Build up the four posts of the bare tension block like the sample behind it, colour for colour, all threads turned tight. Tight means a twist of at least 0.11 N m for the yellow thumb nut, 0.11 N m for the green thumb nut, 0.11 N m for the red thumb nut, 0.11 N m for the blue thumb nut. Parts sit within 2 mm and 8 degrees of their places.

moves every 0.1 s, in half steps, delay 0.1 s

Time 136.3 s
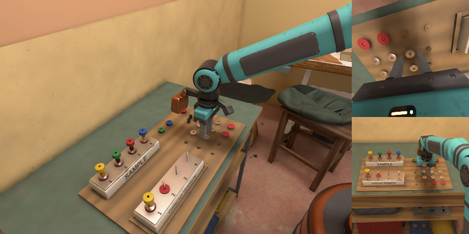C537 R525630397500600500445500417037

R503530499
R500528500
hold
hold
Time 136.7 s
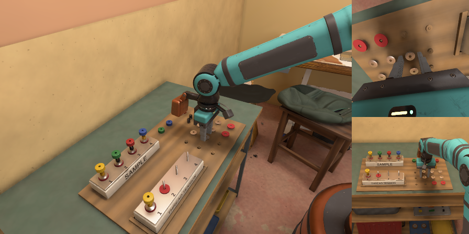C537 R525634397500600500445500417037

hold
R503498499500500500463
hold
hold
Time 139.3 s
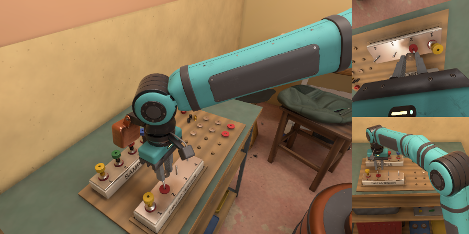C537 R490614336500600500445500417025

R499508493
hold
hold
hold
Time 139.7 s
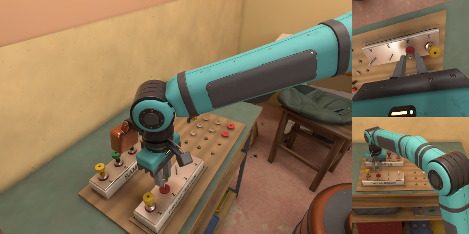C537 R490616335500600500445500417025

hold
hold
hold
R503498503
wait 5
R501498503
R501502503
R501506503
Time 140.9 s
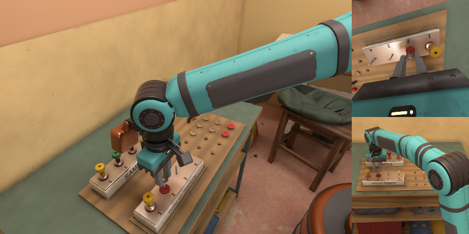C537 R490616335500600500445500417025

R502510501
R502512501
R502512501
R502514501
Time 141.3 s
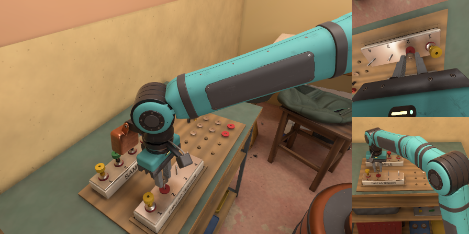C537 R489618335500600500445500417025

R502512501
R502512501
R502512501
R502512501
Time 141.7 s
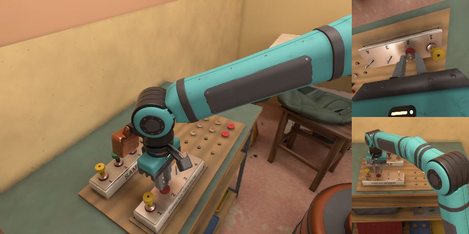C537 R489620335500600500445500417025

R502514501
R502514501
R502514501
R504512502
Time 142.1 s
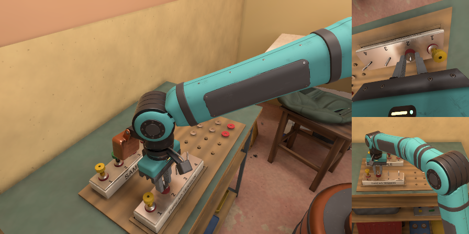C537 R489623335500600500445500417025

R504512502
R502510501
R502506501
hold
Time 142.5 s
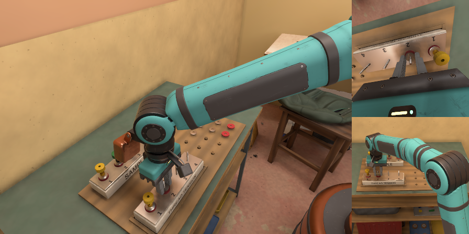C537 R490625335500600500445500417025

hold
hold
R502496501500500500512
hold
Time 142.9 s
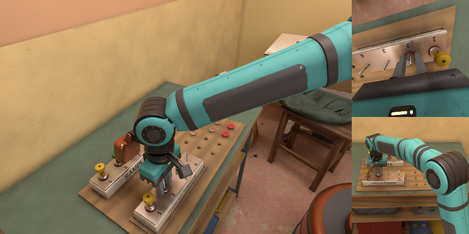C537 R489626335500600500445500417026

hold
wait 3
R502472501
R503448503
R505422509
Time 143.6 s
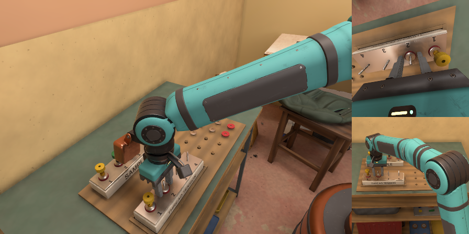C537 R489626335500600500445500417037

R510416522
R519434552
R532458583
R543480612
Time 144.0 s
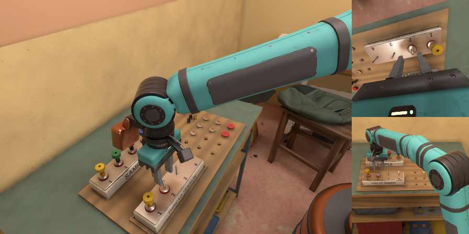C537 R490614338500600500445500417037

R549492628
R551498635
R551502640
R552510638
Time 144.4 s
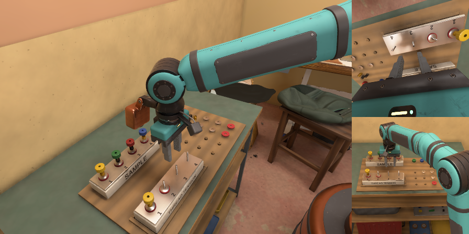C537 R497612356500600500445500417037

R552522638
R550534633
R548544630
R548550625
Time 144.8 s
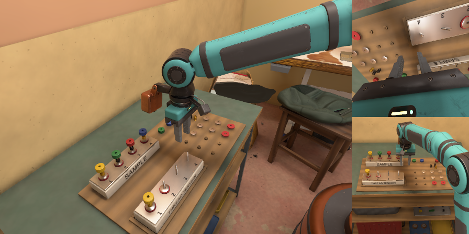C537 R504615377500600500445500417037

R546552620
R539552606
R533550586
R523544558
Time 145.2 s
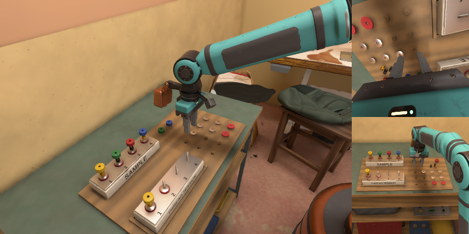C537 R511623397500600499445500417037

R514538532
R507526514
hold
hold
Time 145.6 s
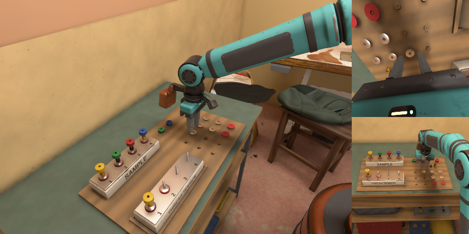C537 R514630404500600500445500417037

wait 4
R499498497
R500498496
hold
hold
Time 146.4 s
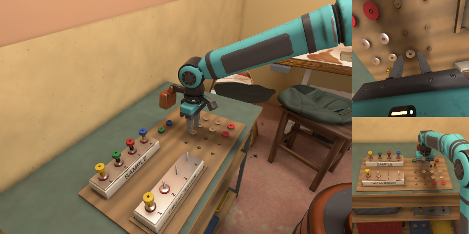C537 R514631404500600500445500417037

hold
R503508499
R502520501
R502528501
